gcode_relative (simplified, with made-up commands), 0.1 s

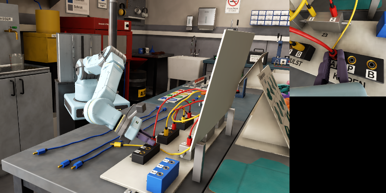R 817 21 50, 48 75 -45, 84 -54 -1, 14. Camera 1506 -350 393, -87 43 -24, 43 90 4

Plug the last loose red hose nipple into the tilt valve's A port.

G91 G1 X0.0 Y0.1 Z0.0 A0.0 B0.0 C0.0 S0.0
